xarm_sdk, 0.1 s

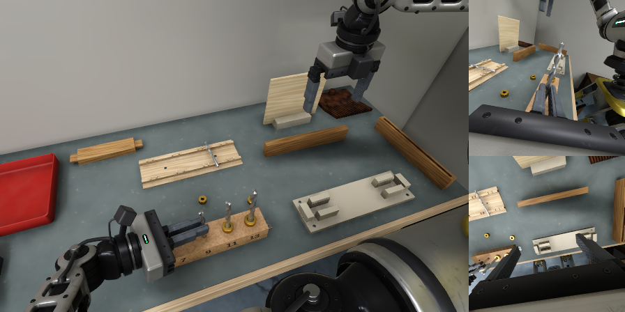R 403 -41 237, 0 0 -100, 0 -100 0, 110. L 292 287 87, 17 -96 -20, -99 -17 0, 8. Base. Camera 31 323 577, 63 -24 -74, -34 -94 3
right.set_servo_cartesian([402.9, -40.5, 236.8, 179.9, 0.1, -0.1])
right.set_gripper_position(850)
left.set_servo_cartesian([291.7, 286.7, 86.8, 179.8, -78.2, -80.1])
left.set_gripper_position(60)
base.move(0.0, 0.0, 0.0)

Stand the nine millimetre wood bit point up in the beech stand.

right.set_servo_cartesian([402.7, -40.4, 236.9, 179.9, 0.1, -0.1])
left.set_servo_cartesian([291.7, 286.7, 80.8, 179.9, -78.2, -80.2])
left.set_gripper_position(0)
base.move(-0.2, 0.0, 0.0)
